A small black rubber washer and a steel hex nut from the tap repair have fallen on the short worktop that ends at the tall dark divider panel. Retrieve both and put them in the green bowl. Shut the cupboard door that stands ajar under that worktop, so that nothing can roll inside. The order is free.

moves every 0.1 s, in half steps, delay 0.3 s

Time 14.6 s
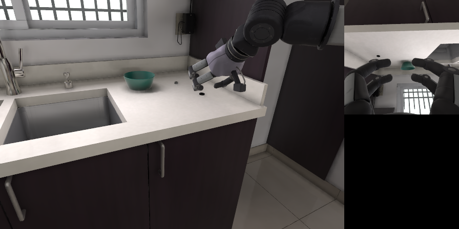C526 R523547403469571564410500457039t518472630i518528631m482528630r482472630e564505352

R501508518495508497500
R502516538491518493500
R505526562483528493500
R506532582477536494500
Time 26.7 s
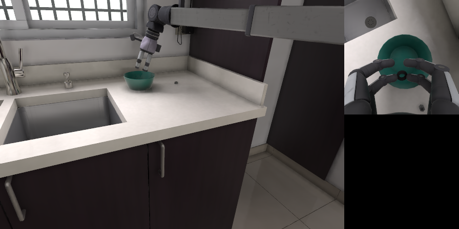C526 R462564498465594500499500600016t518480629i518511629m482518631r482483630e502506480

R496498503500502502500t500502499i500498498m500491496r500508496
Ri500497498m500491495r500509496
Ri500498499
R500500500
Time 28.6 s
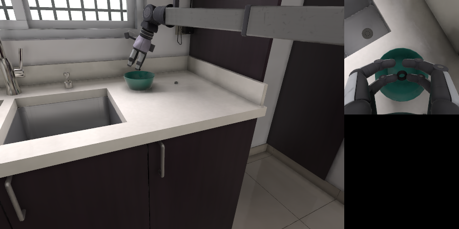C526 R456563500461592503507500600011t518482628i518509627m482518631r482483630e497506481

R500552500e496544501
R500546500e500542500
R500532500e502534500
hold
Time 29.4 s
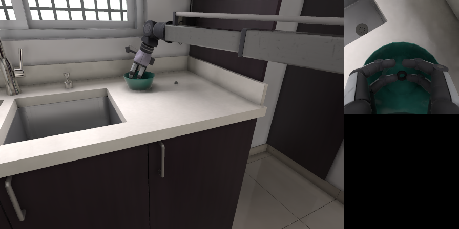C526 R456577500461592503507500600011t518482628i518509627m482518631r482483630e497521481

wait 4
Ri500501500m500492496r500508496
Rt500499501i500506502m500496498r500503498
Rt500498502i500511504m500502500r500498500
Rt500497502i500511504m500504500r500496500
Rr500495500
hold
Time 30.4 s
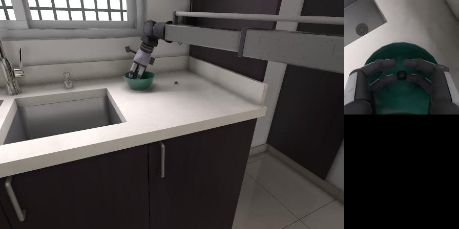C526 R455577500462592503507500600014t518481629i518512628m482518631r482483630e497521481

Rr500499500
Ri500501500
hold
hold
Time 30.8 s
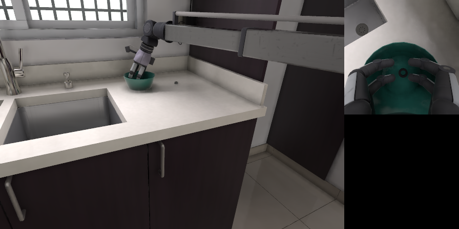C526 R455577500462592503507500600027t518479630i518521631m482521631r482479630e497521481

hold
R500490500e500490500
R500474500e500474500
R500458500e502462500
R500450500e504456499
R500448500e504456499
R500454500e500458500
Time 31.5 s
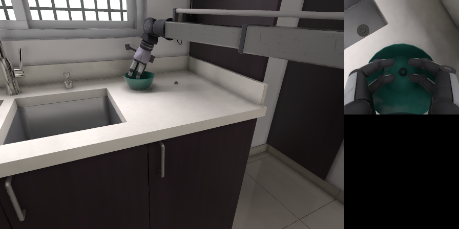C526 R455575500461592503507500600027t518479630i518521631m482521631r482479630e497518481

R500466500e496466501
hold
hold
R502504502r500499500
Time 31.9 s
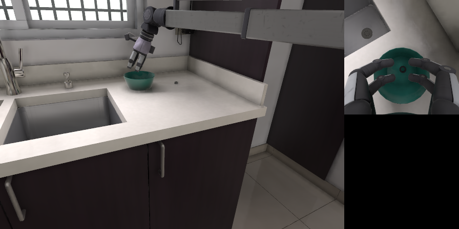C526 R455563500461592503507500600027t518479630i518521631m482521631r482479630e497508481

R517504505499500496500t500494500i500506499m500506499r500494500
R535506512501502492500r500493500
R555510523500504486500m500505500
R572512530499506482500t500498500i500503500
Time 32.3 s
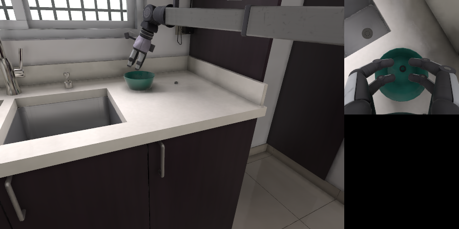C526 R456563501462592503507500600027t518478630i518521631m482522631r482478630e497506481

R585512534498506478500
R592512537498506476500
R594510539496506476500
R592508537496506476500
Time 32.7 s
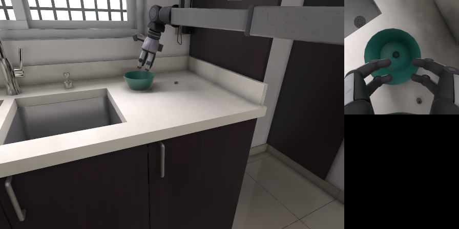C526 R467565505471596503509500600038t518473630i518527630m482527630r482472630e502506485

R585504534498506476500
R574502530497504480500
R554502521498504486500
R537502516498504490500
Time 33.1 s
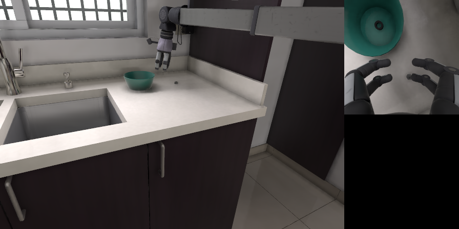C526 R491567514490599502515500599040t518472630i518528630m482527631r482472630e512506493

R515500507
hold
hold
R500500500
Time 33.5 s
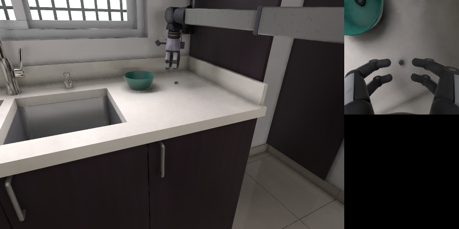C526 R502568518499600500517500598040t518472630i518528630m482527631r482472630e517506498

R500510500e498510498
R500524500e498524498
R500540500e498536498
R500552500e498544500
R500558500e498546500
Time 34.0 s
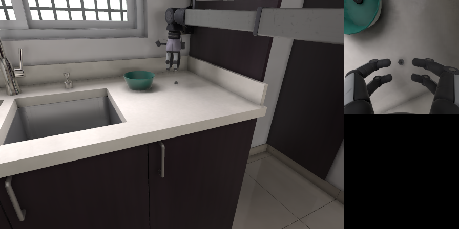C526 R502569518500600500517500598040t518472630i518528630m482527631r482472630e517507499

R500556500e498542500
R500556500e498544500
R500550500e498544498
R500534500e498534498
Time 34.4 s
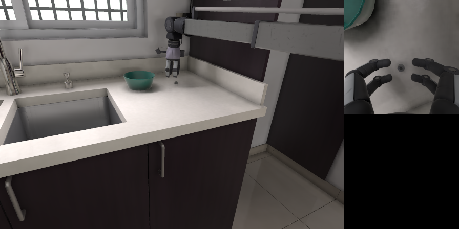C526 R502579518500600500517500598040t518472630i518528630m482527631r482472630e517516499

hold
hold
hold
hold
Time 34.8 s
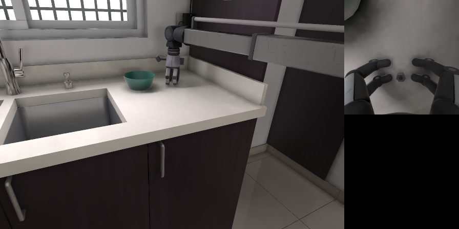C526 R502587518500600500517500598039t518472630i518528630m482527630r482472630e517525499

Rt500504500i500498500m500498500r500502500
R500500500500498500500t500510500i500493500m500492500r500507500
Rt500513500i500488500m500488500r500512500
Ri500488500m500488500r500512500
Rt500506500i500493500m500495500r500510500
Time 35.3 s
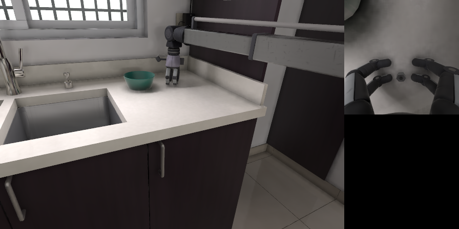C526 R502587518500600500517500599037t518474630i518527630m482526630r482473630e517525499

Ri500495500m500496500r500505500
Rt500493499i500499499m500498499r500501499
Rt500494499i500497498m500495498r500503498
Rt500498498i500494497m500492496r500507496
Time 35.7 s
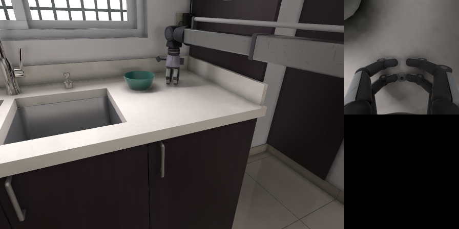C526 R502587518500600500516500599013t518486631i518515630m482516631r482484631e517525499

Ri500494497m500492496
Ri500496498m500492496
hold
hold
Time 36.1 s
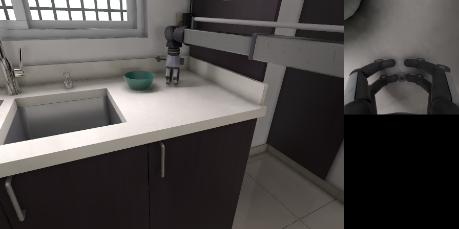C526 R502587518500600500516500599013t518482629i518511628m482515630r482485630e517525499

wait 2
R500494500e498494500
R500480500e498480500
R500462500e498466500
R500450500e498458500
R500444500e498456500
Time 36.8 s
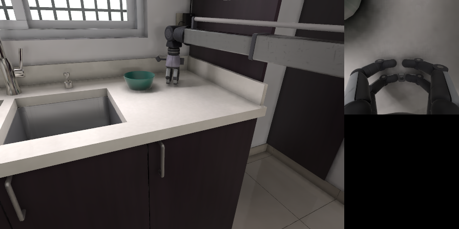C526 R502586518500600500516500599009t518483628i518509627m482514630r482485630e517525499

R500442500e498456500
R500444500e498458500
R500450500e498458500
R500460500e498460500
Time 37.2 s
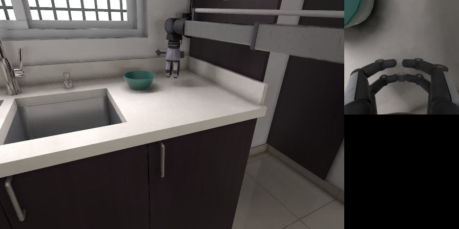C526 R502577518500600500516500599009t518483628i518509627m482514630r482485630e517516499

hold
hold
hold
hold
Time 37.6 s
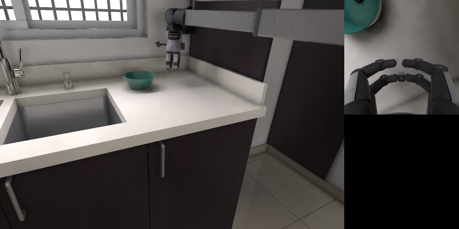C526 R502569518500600500516500599009t518483628i518509627m482514630r482485630e517506498

hold
R486500492500506500500
R469500485500512502500
R451500476501520506500
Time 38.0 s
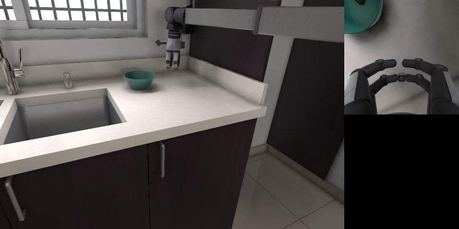C526 R502567518500600500516500599009t518483628i518509627m482514630r482485630e517506498

R440500470501528508500
R429498464504532510500
R418498459504536510500
R420498459506538509500
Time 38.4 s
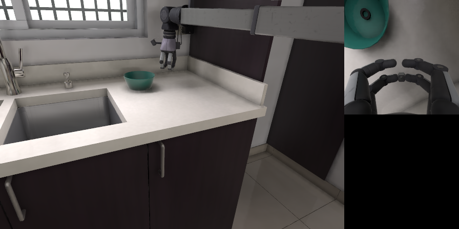C526 R494567514497600501528500596009t518483628i518509627m482514630r482485630e512506495

R420498457506536509500
R428498462506532509500
R440498470505528507500
R456498477503520506500
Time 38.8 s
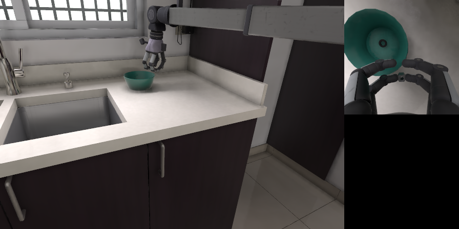C526 R478567507492600505550500587009t518483628i518509627m482514630r482485630e500506485

R471498485503512504500
R486498492502506502500
hold
R500500500
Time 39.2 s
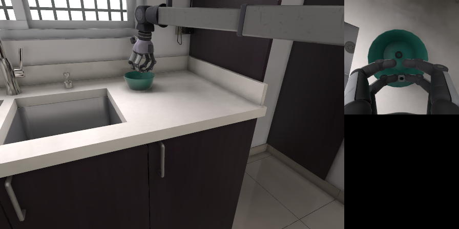C526 R464566500488599511568500573009t518483628i518509627m482514630r482485630e490506476

hold
R500502500
R500510500e500510500
R500526500e500526500
R500542500e498538502
R500548500e498544500
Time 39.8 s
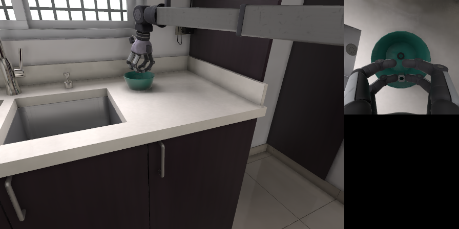C526 R463566499488599512569500572009t518483628i518509627m482514630r482485630e489506474

R500542500e500542500
R500528500e500528500
hold
hold
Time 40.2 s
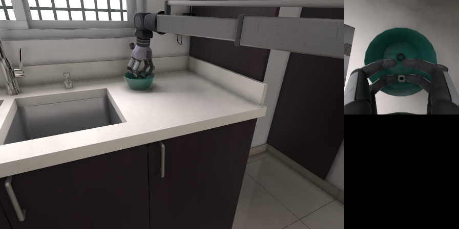C526 R463573499488599512569500572009t518483628i518509627m482514630r482485630e489514475

hold
hold
hold
Rt500499500i500502501m500495497r500505497
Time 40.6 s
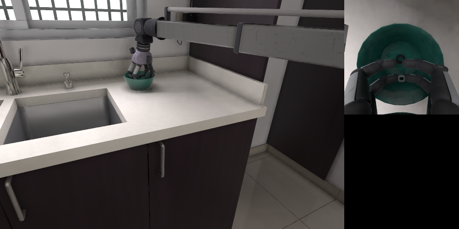C526 R463578499488599512569500572009t518483628i518509627m482514630r482485630e489517474

Rt500497501i500507502m500501499r500500499
Rt500496502i500512503m500506500r500495500
Ri500511503m500507501r500494501
Rm500506501
Rm500503501
Rr500499500
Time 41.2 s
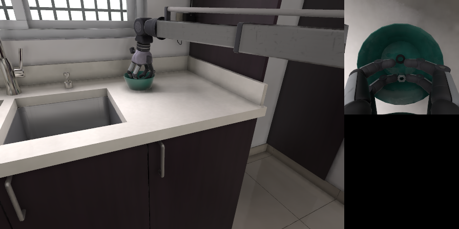C526 R463578499488599512569500572015t518482629i518512628m482515630r482484630e489517474

hold
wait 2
R500496500
R500486500e500486500
R500470500e500470500
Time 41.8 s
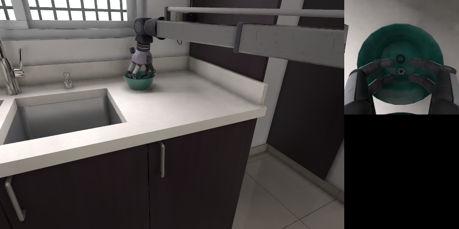C526 R463578499488599512569500572026t518479630i518521630m482522631r482479631e489517474

R500454500e502460500
R500446500e502454498
R500444500e504456497
R500448500e502458500
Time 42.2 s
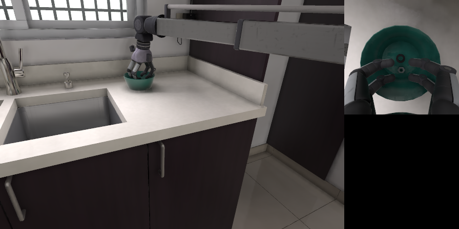C526 R463575499488599512569500572026t518479630i518521630m482522631r482479631e489514474

R500456500e498456502
R500474500e496474503
hold
hold
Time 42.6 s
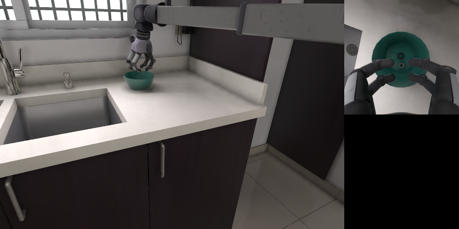C526 R463564499487598512569500572026t518479630i518521630m482522631r482479631e489504474

R512502488498500500500t500496500i500504500m500503500r500496500
R529500471498500498500t500490500i500509500m500509500r500491500
R549500453497500496500t500487505i500514506m500514506r500486506
R559500443495500497500t500486510i500517513m500517513r500483513
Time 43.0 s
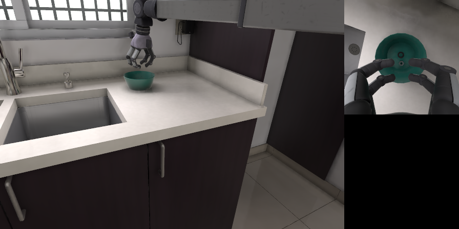C526 R463561499488599512569500572026t518479630i518521630m482522631r482479631e489500474

R570502433495500495500t500482515i500517514m500517514r500483514
R573502429495500495500t500482511i500518510m500518509r500482510
R577502426495500495500t500482506i500517504m500517504r500483504
R577500426495500495500t500483501i500518501m500518501r500483501
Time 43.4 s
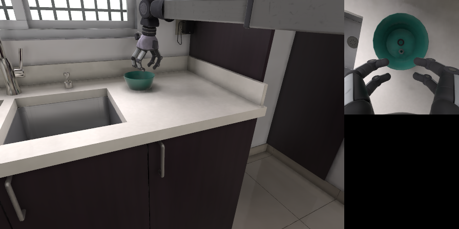C526 R472561490489599509569500572053t518466636i518535637m482535637r482465637e497500467

R577500426495500495500t500482499i500518500m500518500r500482500
R577502426495500495500t500486500i500517500m500517500r500483500
R577502426495500493500t500491501r500489500
R573500429495500493500t500495500
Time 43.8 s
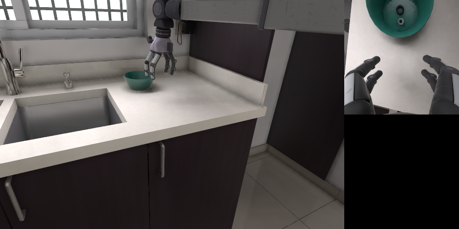C526 R489561474493600506569500572099t518443647i518557647m482557647r482443647e511500453

R570500433495500495500t500496499
R561500443495500497500t500498499
R544502458495500497500
R528502473
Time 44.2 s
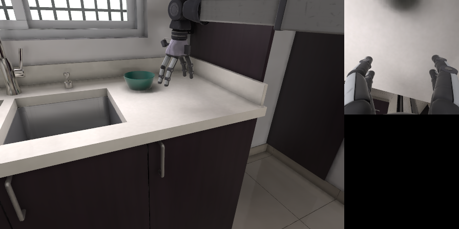C526 R504562459497600503569500572126t518428647i518574646m482574647r482426647e526500438

R514500485
hold
hold
hold
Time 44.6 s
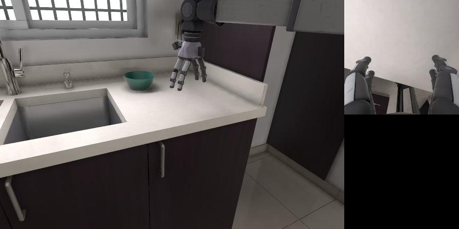C526 R516562448499600500569500572126t518425646i518574647m482575647r482426647e535500430

hold
hold
hold
hold
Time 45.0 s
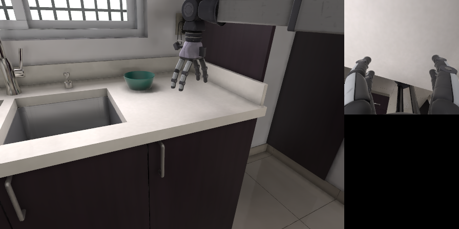C526 R517562447500600500569500572126t518426646i518574647m482575647r482426647e535500430

hold
hold
hold
hold
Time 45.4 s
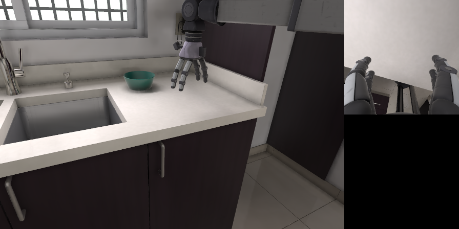C526 R517562447500600500569500572126t518426646i518574647m482575647r482426647e535500430

hold
hold
hold
hold
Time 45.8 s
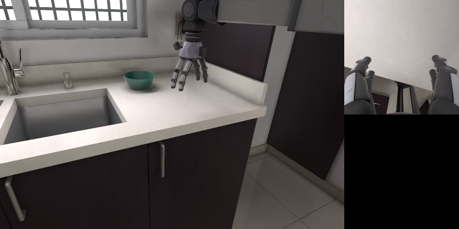C526 R517562447500600500569500572126t518426646i518574647m482575647r482426647e535500430

done
